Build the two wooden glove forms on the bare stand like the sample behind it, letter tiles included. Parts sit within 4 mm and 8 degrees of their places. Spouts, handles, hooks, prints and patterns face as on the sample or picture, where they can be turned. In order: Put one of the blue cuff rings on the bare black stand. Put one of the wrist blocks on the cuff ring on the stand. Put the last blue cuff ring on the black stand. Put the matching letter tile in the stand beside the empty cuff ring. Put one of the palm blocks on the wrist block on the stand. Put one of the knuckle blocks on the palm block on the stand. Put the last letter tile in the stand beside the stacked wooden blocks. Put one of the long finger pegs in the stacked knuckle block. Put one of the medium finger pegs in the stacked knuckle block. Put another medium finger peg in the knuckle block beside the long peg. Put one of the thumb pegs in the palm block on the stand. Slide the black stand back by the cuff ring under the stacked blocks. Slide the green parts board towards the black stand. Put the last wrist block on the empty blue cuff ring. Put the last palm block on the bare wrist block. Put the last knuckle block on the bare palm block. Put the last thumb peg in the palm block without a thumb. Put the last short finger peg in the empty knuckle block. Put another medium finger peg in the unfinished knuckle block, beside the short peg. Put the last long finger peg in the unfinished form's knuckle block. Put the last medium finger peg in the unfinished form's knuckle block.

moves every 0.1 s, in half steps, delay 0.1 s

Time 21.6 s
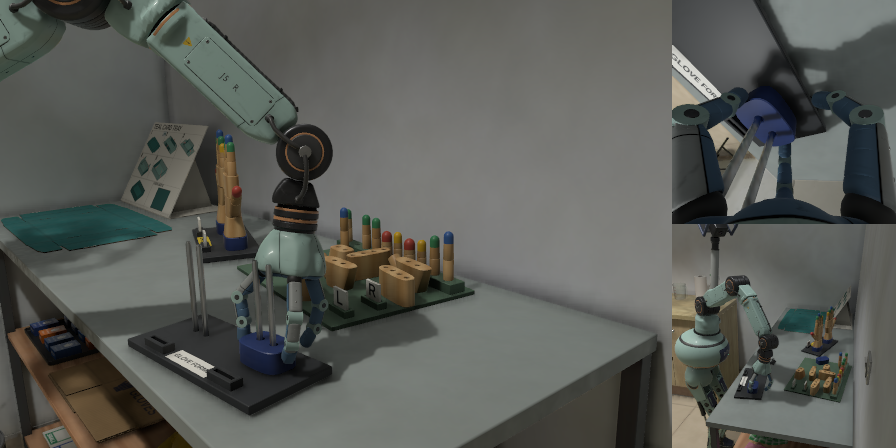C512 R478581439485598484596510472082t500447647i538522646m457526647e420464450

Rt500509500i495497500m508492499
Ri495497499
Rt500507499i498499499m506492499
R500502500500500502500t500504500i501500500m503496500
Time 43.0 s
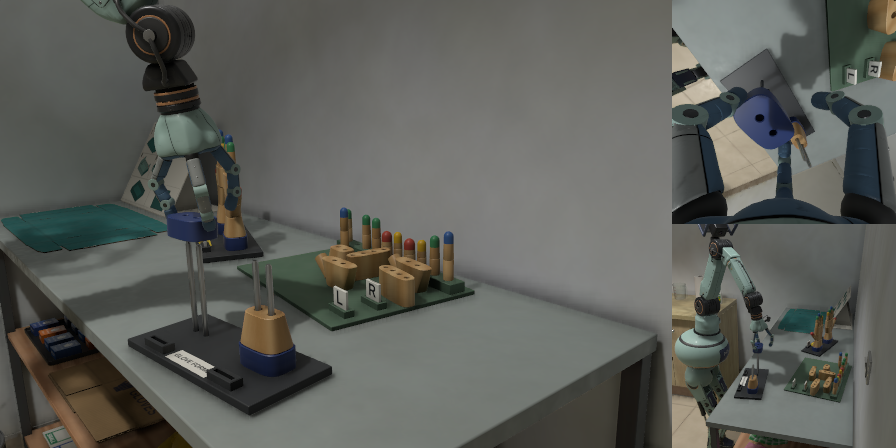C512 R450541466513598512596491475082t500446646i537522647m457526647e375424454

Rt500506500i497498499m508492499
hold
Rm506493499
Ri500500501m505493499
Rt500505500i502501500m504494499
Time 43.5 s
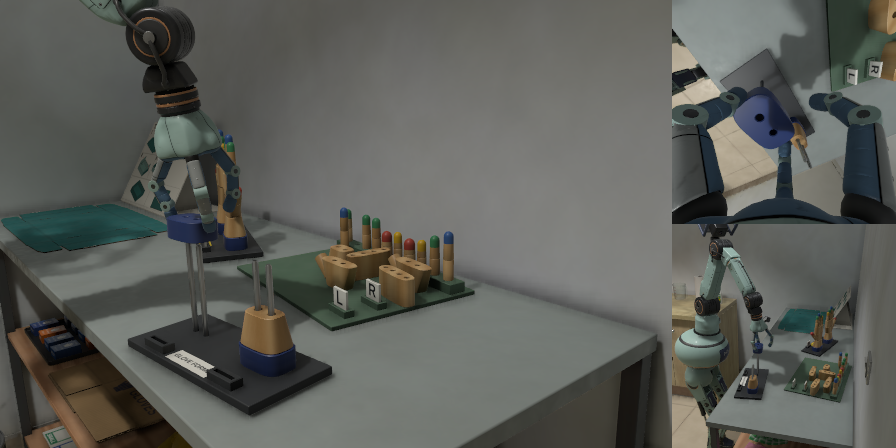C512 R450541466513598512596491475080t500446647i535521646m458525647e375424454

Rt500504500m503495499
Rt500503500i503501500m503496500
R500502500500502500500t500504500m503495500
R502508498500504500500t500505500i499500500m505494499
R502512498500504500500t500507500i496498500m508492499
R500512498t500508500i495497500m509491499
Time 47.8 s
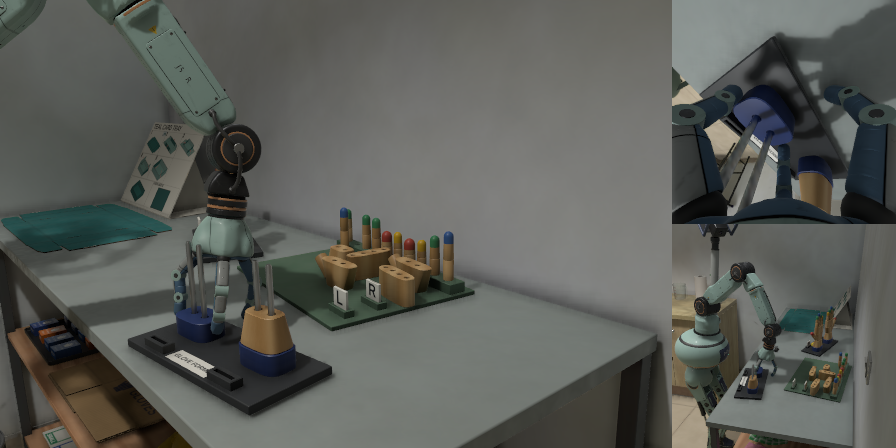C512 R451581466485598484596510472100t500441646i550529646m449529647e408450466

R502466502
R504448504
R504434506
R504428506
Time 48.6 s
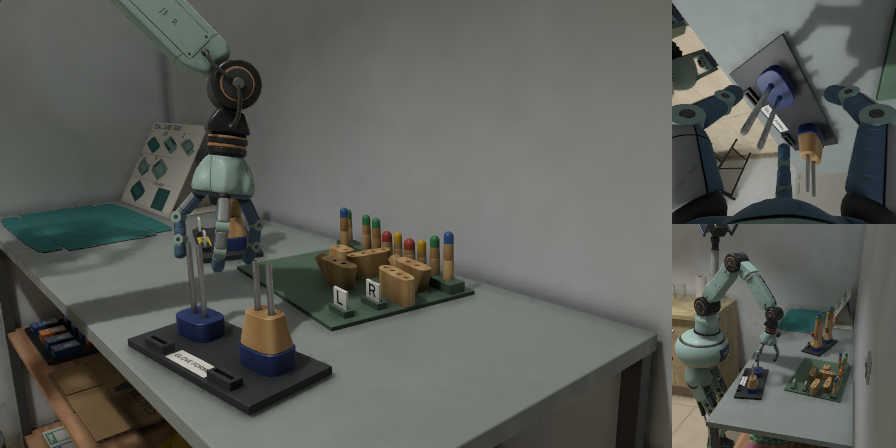C512 R452558468486598484596510472100t500442646i550529646m449529647e397439463

R510434506t500506500i494497500m505498500
R534462511502504498500t500512500i489494500m510495500
R562494519504510494500i489494500m510494500
R582526524506512492500t500508500i489494500m510494500
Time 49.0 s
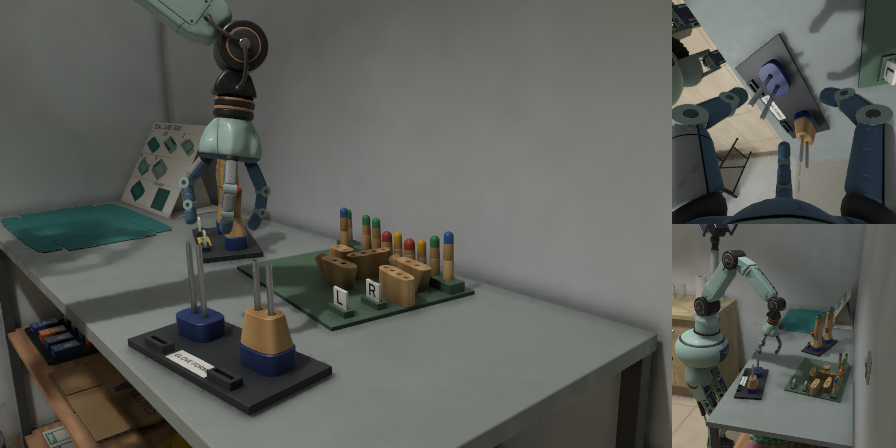C512 R458545470487598486595509470086t500449646i544525646m455526647e394436463

R590546526508512490500t500509500i490494500m510494500
R590554526508512488500t500511500i490494500m510494500
R590556526508514488500t500511500i490494500m511494500
R592556526510514490500t500512500i490494500m511494500
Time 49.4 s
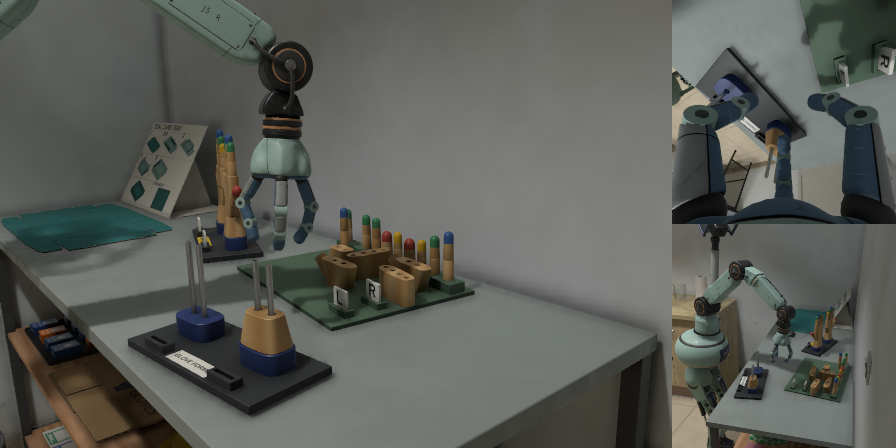C512 R477555476492599492592504462061t500461647i532519647m466519647e406448465

R590556524510512490500t500512500i490494500m511494500
R576550521508510490500t500512500i490494500m511493500
R556542517506508492500t500502499i497498499m504497498
R532532509504504494500t500511496i485491494m516491493
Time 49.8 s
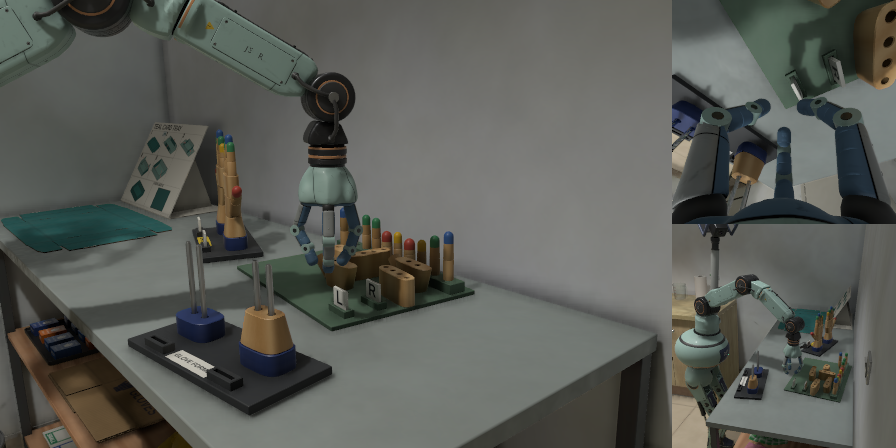C512 R495566481498600498589501454033t500475647i521512647m479512647e418465466

R510524502502502496500t500503499i496498498m505497498
R502512500t500513496i485491493m515491493
Rt500499502i504502503m496502503
Rt500503499i496497499m504498499
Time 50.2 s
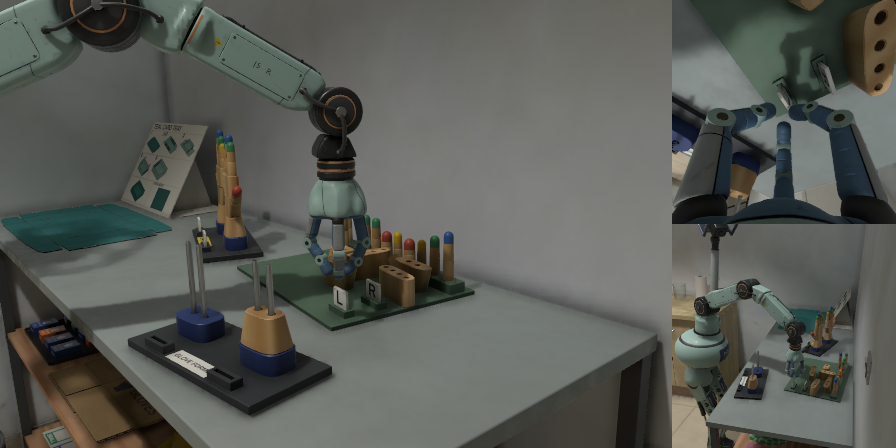C512 R498570482500600499588500452011t500483644i511506642m490506642e421470466

Rt500510496i488493494m512494494
Rt500498502i505503503m495503503
Ri508505504
hold
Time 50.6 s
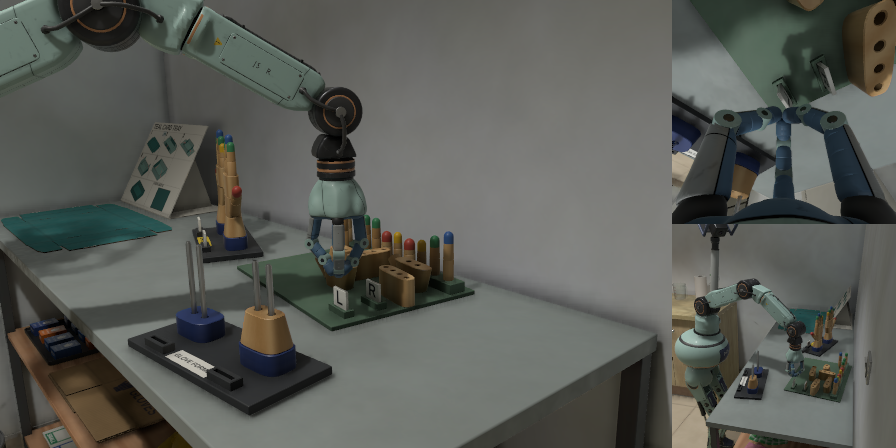C512 R498570482500600499588500452007t500486644i509505643m491505643e421470466

hold
R498512500
R498526498500498498500m499501500
R500536498
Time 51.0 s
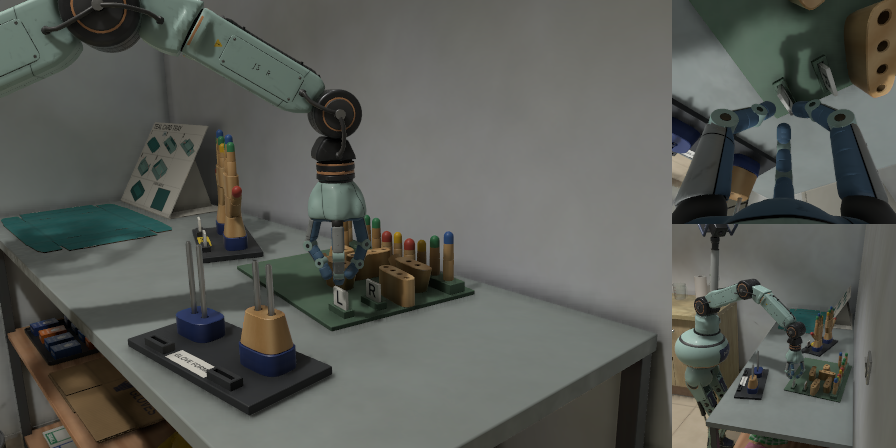C512 R497572482500600499588500453023t500480647i517510646m483509647e421470466

R500536500
R500528500
R500518500
hold
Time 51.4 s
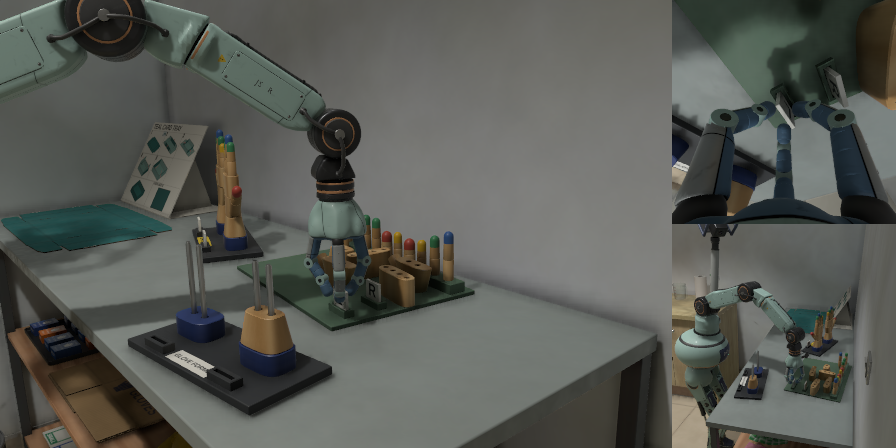C512 R498578482501600499588499453024t500480647i517510646m483510646e422474467

hold
Rt500505500i496498500m504498500
hold
Rt500505500m504498500
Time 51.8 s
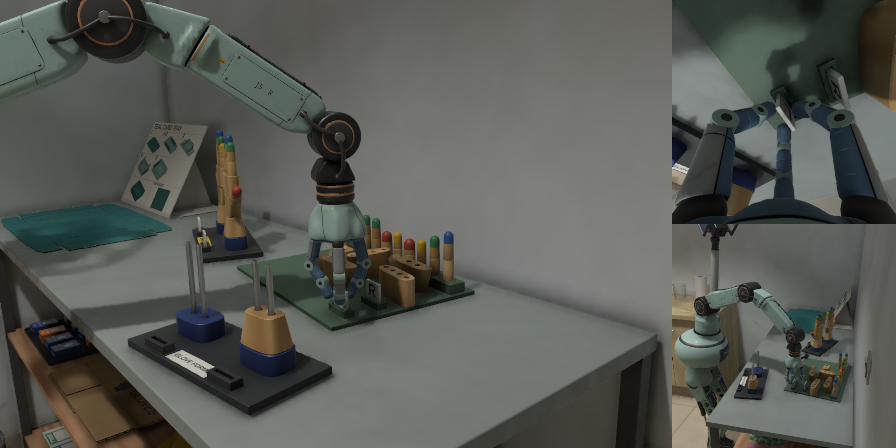C512 R498579482501600499588499453020t500482647i516509646m484509647e422474467

Rt500505500i496498500m504497500
Rt500505500i496498500m504497500
Rt500505500i496498500m504497500
Rt500505500i496497500m505497500
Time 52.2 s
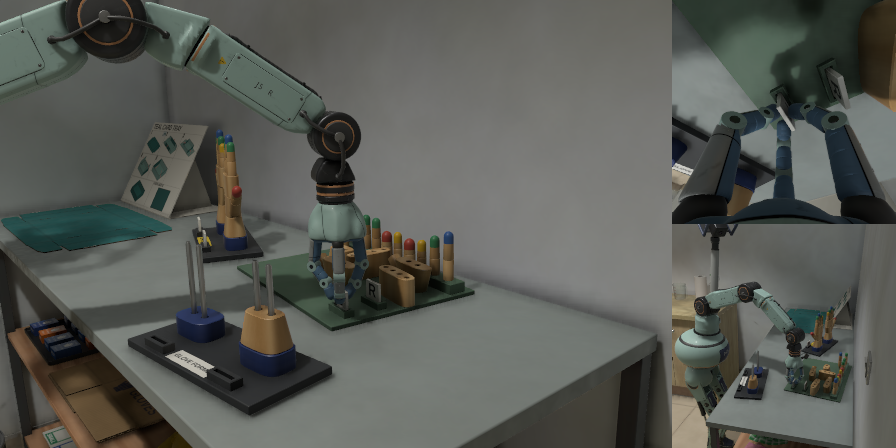C512 R498579482501600499588499453011t500488647i512507647m488507647e422474467

Rt500501500i500500499m505497500
Ri500500499m506497499
Rm507497499
Rt500506498i493496498m505498497
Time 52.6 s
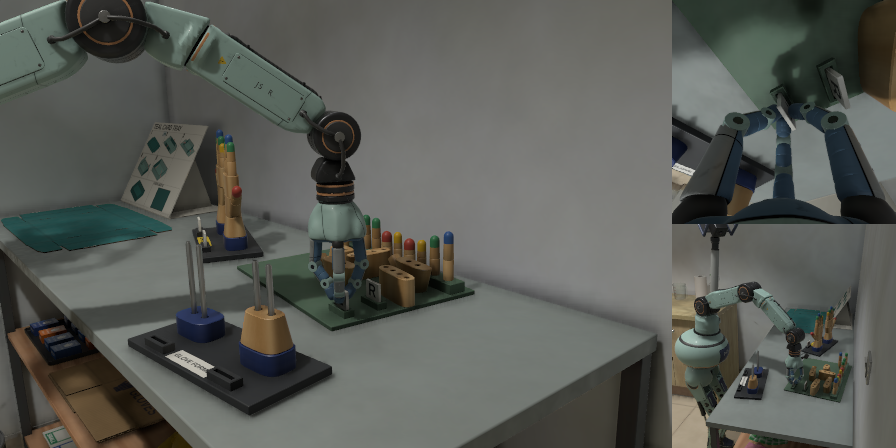C512 R498579482501600499588499453007t500489647i513507647m492504648e422474467

Rt500507497i491495497m506497496
hold
Ri492496496m506497496
hold
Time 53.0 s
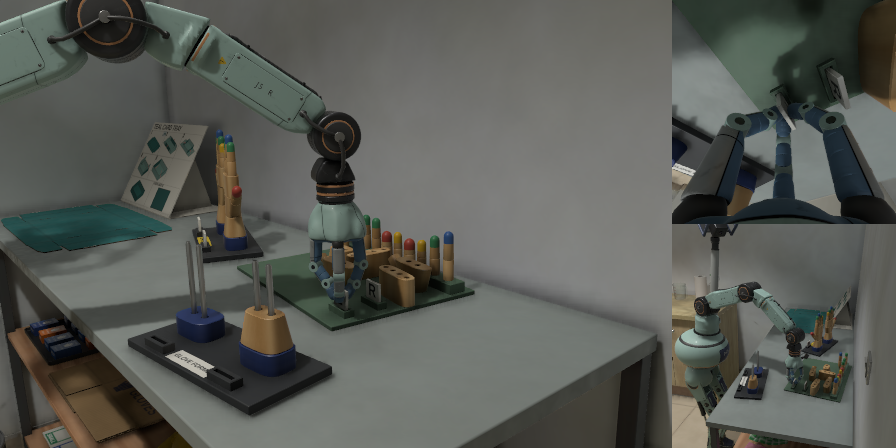C512 R498579482501600499588499453003t500492647i512506647m493503647e422474467

hold
R500484500m506498497
R498466500
R494448498
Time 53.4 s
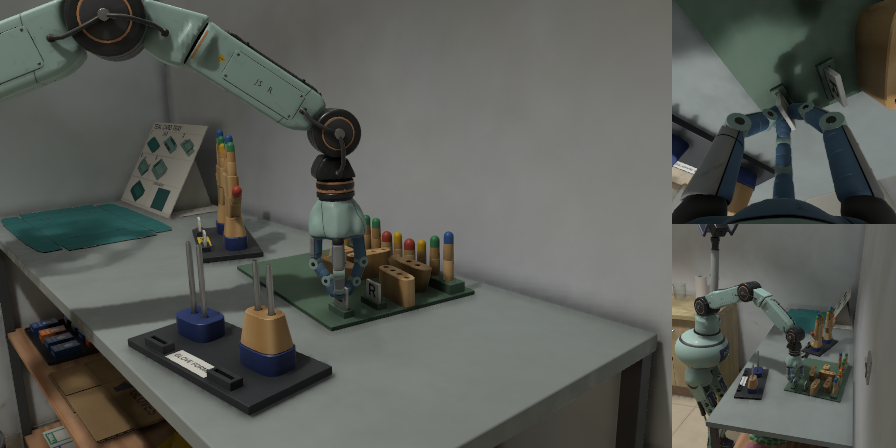C512 R498576482501600499588499453003t500492647i511506647m493503647e422473467

R486436494
R470420485500496500500
R452412475500494502500
R439416469500494502500
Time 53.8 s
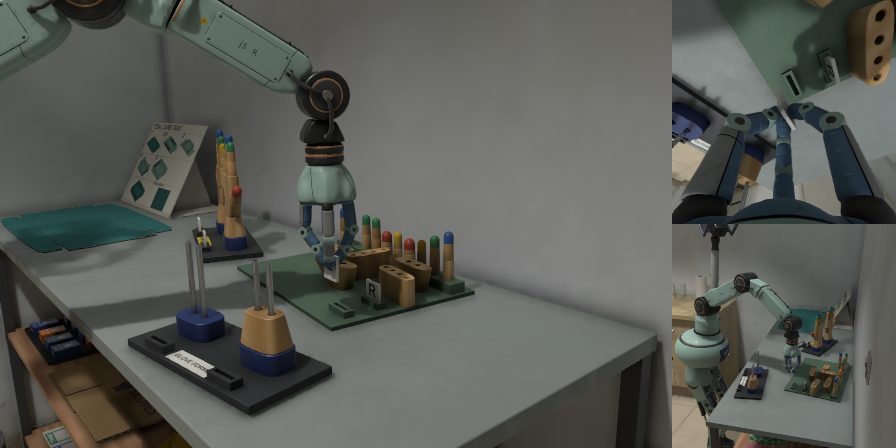C512 R493561480501600499589499455003t500492646i511506647m493504647e417462465

R429422465500492502500
R423430461500492502500
R419436457500492502500i491496496m505498497
R413444454500490502500
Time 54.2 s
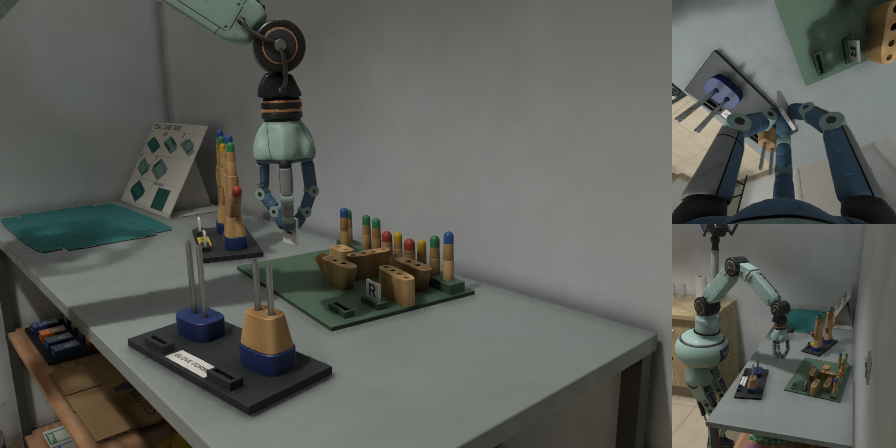C512 R477545472501600500592499460003t500492646i511506647m493504647e403443460

R409456452500490502500
R405474452500490502500
R401488450498490502500
R403510452498490502500
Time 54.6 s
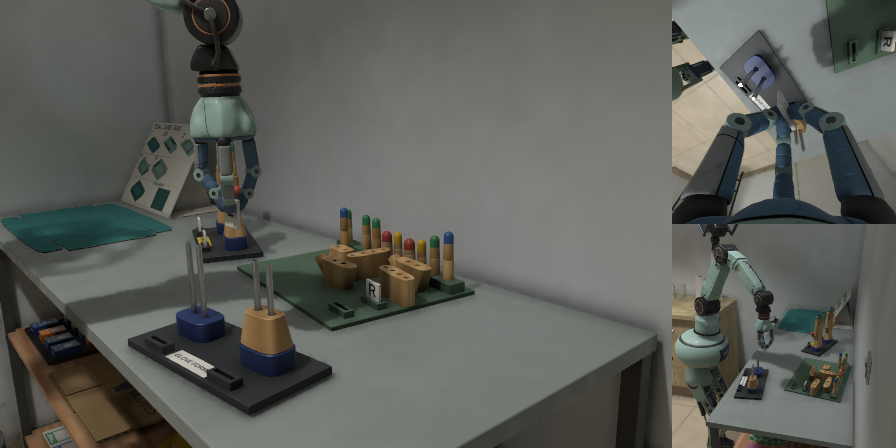C512 R457537461501600500594499467004t500492646i511507647m492504647e385429455

R407532454498490502500
R421558461500492502500
R437580467500492502500
R460596477
